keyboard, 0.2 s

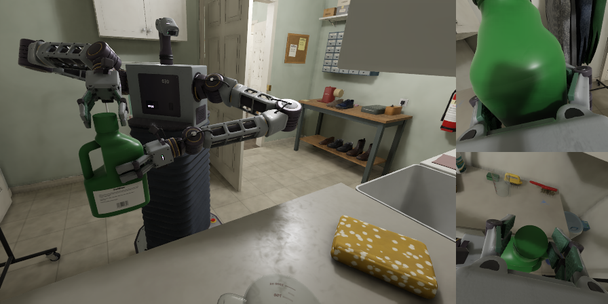R -317 155 570, 27 60 -75, -94 0 -34, 72. L -306 304 583, -85 19 -48, -49 -1 87, 91. Camera 1364, 1 39 92, 100 -3 0

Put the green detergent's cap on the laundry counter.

R> x27 L> x10
